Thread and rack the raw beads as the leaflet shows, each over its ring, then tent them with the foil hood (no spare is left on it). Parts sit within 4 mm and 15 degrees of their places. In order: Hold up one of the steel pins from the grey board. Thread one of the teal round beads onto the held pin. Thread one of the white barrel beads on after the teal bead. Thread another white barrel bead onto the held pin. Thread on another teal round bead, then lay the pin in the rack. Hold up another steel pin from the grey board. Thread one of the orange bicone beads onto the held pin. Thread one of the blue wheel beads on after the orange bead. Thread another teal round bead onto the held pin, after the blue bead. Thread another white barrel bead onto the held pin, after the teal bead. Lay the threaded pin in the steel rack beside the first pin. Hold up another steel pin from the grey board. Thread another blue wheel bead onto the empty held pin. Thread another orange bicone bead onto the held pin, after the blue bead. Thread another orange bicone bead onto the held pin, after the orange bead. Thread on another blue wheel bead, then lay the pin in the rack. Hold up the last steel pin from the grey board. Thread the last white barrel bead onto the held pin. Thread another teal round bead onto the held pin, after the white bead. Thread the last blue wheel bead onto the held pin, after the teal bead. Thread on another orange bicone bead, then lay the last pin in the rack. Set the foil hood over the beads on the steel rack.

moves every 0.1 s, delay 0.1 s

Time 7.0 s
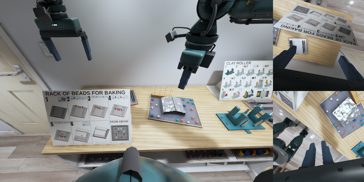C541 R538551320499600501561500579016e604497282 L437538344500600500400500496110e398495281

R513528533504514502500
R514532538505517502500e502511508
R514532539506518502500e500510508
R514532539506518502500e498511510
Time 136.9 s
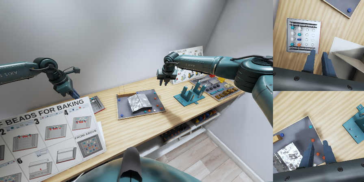C541 R543600388501596530600500496024e582534310 L418598351519598510547500412018e379529277

L522499513500505500500e515497518 B500500524
L523501512500505500500e515499517 B500500524
L523500513501505500500e516500518 B500500525
L524500512500505500500e516503517 B500500525
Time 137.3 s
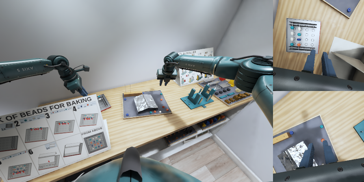C541 R543600388501596530600500496024e582534310 L428598356519598508541500409018e385528285

L524500512500505500500e516502515 B500500525
L524500511500505500500e518499516 B500501525
L524500511500505500500e518501515 B500501525
L524499510500505500500e518501514 B500500525
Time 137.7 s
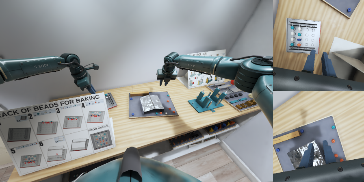C541 R543601388501596530600500496024e582534310 L438598361520598507534500406018e392529292

L524500509500505500500 B500500524
L525500509500504500500 B500500524
L524500509500504500500 B500500523
L522500508501505500500 B500500522
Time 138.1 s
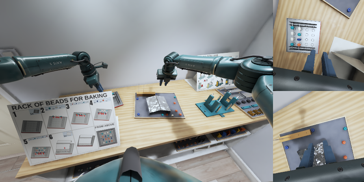C541 R543600388501596530600500496024e582534310 L448598365520598505527499404018e401530298

L522500507501505500500 B500500521
L521500506500504500500 B500500521
L520500506500503500500 B500500520
L519500505500503500500 B500500519
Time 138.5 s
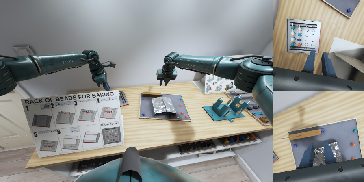C541 R543600388501596530600500496024e582534310 L457598368521598504521500402018e408531302

L518500505500504500500 B500500517
L517500504500504500500 B500500516
L516500504500503500500 B500500515
L513500503500502500500 B500500513
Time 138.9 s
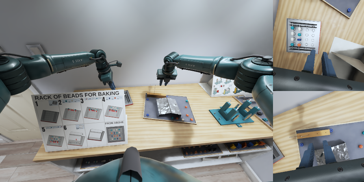C541 R543600388501596530600500496024e582534310 L465598370521598503516500401018e415532305

L511500502500502500500 B500500512
L511500502500502500500 B500501510
L509500502501502500500 B500501509
L507500501 B500500507
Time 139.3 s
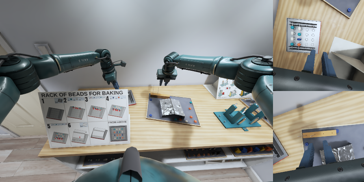C541 R543600388501596530600500496024e583534310 L470598371521598502513500401018e419532306

L505500501500501500500 B500499505
L504500501 B500500503
hold
hold
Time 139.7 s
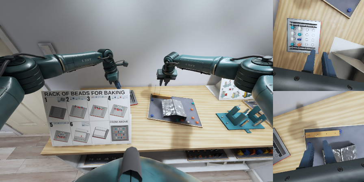C541 R543601388501596530600500496024e583534310 L472598371521598502512500401018e420532307

L500500500
hold
hold
hold
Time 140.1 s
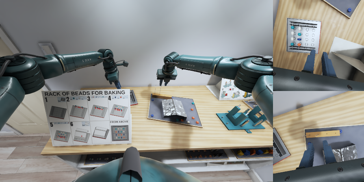C541 R543600388501596530600500496024e583534310 L472598371521598502512500401018e420532307

R499503503500500500492
R499508507
R498515511
R498519512
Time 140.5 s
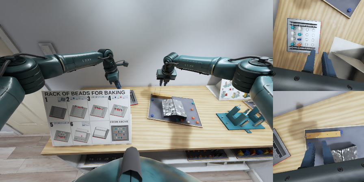C541 R543603390501596529600500496016e580536311 L472598371521598502512500401018e420532307

R499517508500499499500
R500512504
R501506501500500500500
R500502500
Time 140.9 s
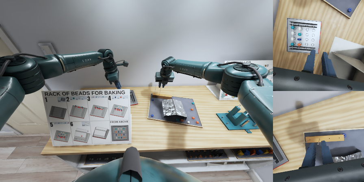C541 R542609393501596529600500497016e576540312 L472598371521598502511500401018e420532307

hold
hold
R500500500500500500484
hold
hold
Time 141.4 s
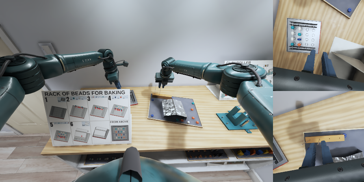C541 R542609393501596529600500496007e576540312 L472598371521598502512500401018e420532307

hold
R500500499501500500500
R501499498503500502500
R502496497503500502500
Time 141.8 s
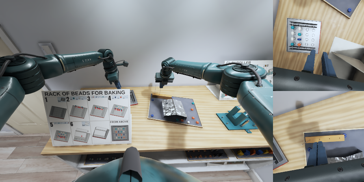C541 R542609392501595530600500497000e578540311 L472598371521598502512500401018e420532307

R501490498
R500489500
hold
hold
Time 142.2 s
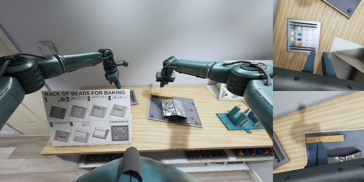C541 R543606392499595532600502496001e580538311 L472598371521598502512500401018e421532307

hold
hold
R500493500 L498500500
R500486500 L497500500
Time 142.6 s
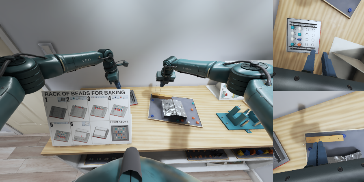C541 R543605392499595532600502496001e580538311 L472598371521598502512500401018e420532307

R500479500
R499475499500500501500
R494475497499500506500
R489479494498500511500
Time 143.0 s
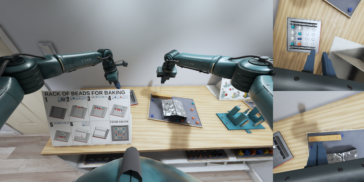C541 R542596391496595532600505496001e582533310 L471598371521598502511500401018e420532307

R484486492498500515500
R481492491498499517500
R480495490497499518500
R480495490497500518500
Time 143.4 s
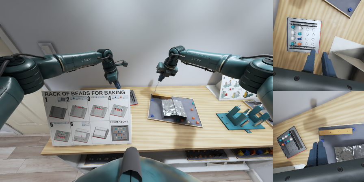C541 R534591387474592528596528497001e588535308 L471598371521598502511500401018e420532307

R480496489497500518500
R481498489498500518500
R481499489498499518500
R481501489497499518500
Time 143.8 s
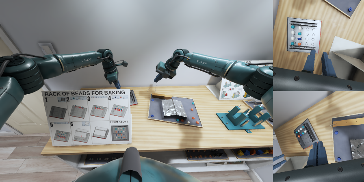C541 R526589383450583525585552496001e593540305 L471598371521598502512500401018e420532307

R480502489497500518500
R480502489498500518500
R481502488498499518500
R481502488497499518500
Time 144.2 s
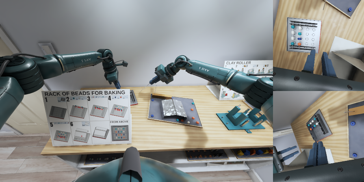C541 R518590378430568522569572494001e596548302 L471598371521598502512500401018e420532307

R481502489497499518500
R481502489498500518500
R481502489498500518500
R481502489497499518500
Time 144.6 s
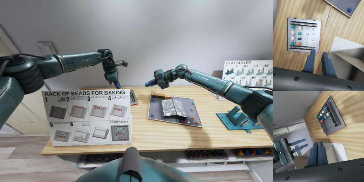C541 R510591373415548519548587491001e597558299 L471598371521598502512500401018e420532307

R481502490497499518500
R482502492498500517500
R486501495498500513500
R491501497499500509500
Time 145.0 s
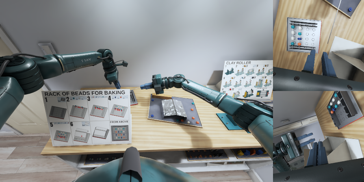C541 R503591370406528517526596488001e594569297 L471598371521598502512500401018e420532307

R495500499500500505500
hold
hold
hold
L505500493500499500500
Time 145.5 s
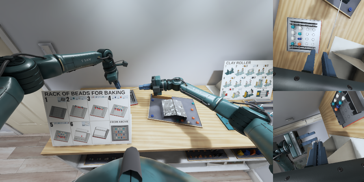C541 R502591370404524517522597488001e593571296 L471598371521598502512500401018e420532307

L509501487500499501500
L509504488500499501500
L507506492
L504507496
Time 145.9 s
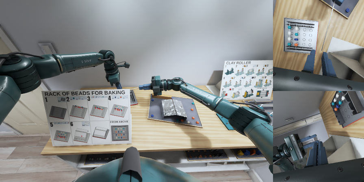C541 R502591370404524517522597488001e593571296 L474599367520598503513500401018e418532306

L502506498
L501504499
hold
hold
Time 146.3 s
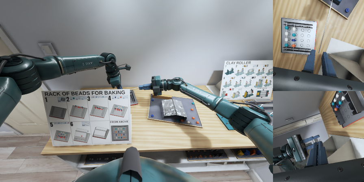C541 R502591370404524517522597488001e593571296 L475601366520598503513500401018e419532306

L500500500500500500482
hold
hold
hold
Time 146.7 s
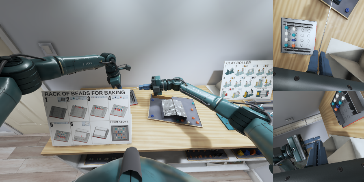C541 R502591370404524517522597488001e593571296 L475601366520598503513500401001e419532306

hold
hold
R500500500500500500524
hold
hold
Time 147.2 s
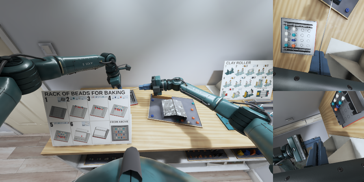C541 R502591370404524517522597488011e593571296 L475601366520598503513500401000e419532306

hold
hold
hold
R504499498
R511497496500500499500
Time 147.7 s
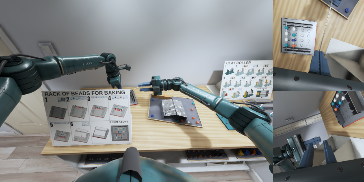C541 R502591370404524517522597488025e594571296 L475601366520598503513500401000e419532306

R518496494501499495500
R519495490504498490500
R518498492506497485500
R515505497507496483500
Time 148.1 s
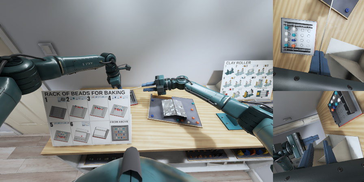C541 R509590367407533517532594492025e601564294 L475601366520598503513500401000e419532306

R512512503507496483500
R511517507507497483500 L500500501
R510519510507497483500
R509520510507497483500e493486510
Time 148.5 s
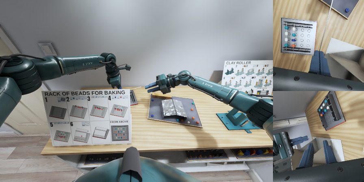C541 R514595368417553517555584503025e601559297 L475601366520598503513500401000e419532306

R509520510506497484500
R509519511507497484500
R510519511507497483500
R509519510507497483500
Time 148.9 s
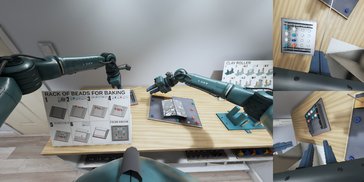C541 R518604373431570520572568514025e597554300 L475601366520598503513500401000e419533306

R510520510507497483500
R510520511507497483500
R510519511507497483500
R509519511507497483500
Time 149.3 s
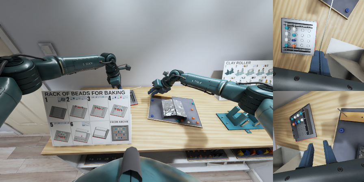C541 R522612377449582525586546523025e592552304 L475601366520598503513500401000e419532306

R509519510507497483500
R509519510507497483500
R509519511506497483500
R509519511506497484500
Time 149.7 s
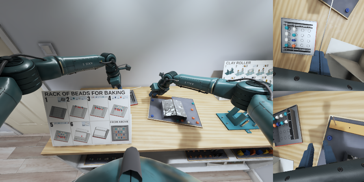C541 R526621382470590532593520531025e586550307 L475601366520598503513500401000e419533306

R508516509506497486500
R506513506505498490500
R503508504503499494500
hold
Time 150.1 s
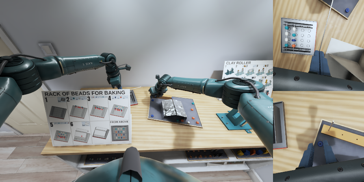C541 R529627385485591538594501535025e581551309 L475601366520598503513500401000e419533306

R500501500
hold
hold
hold
R500501500500497500500
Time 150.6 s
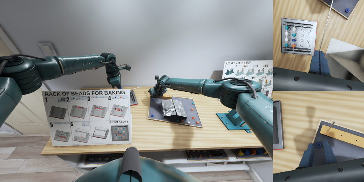C541 R529628385486591538594500535025e581551309 L475601366520598503513500401000e419533306

R500501500500493500500
R499502500500488500500
R499502499499483500500
R499503499499481500500
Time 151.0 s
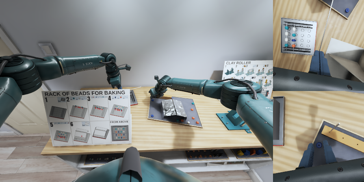C541 R528629385480591535587500550025e581553309 L475601366520598503513500401000e419533306

R499504500500482500500
R499509499500486500500
R499514499500490500500
R500516500500495500500
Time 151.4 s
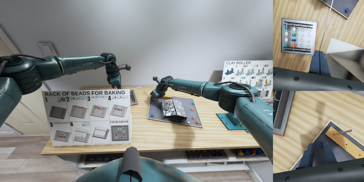C541 R528632385473591530574500567025e580556308 L475601366520598503513500401000e419533306

R500514500
R500508500
hold
hold
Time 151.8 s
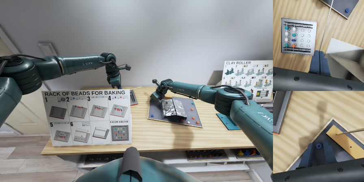C541 R528636385472591530573500568025e579559308 L475601366520598503513500401000e419533306

R500501500500500500490
hold
hold
hold
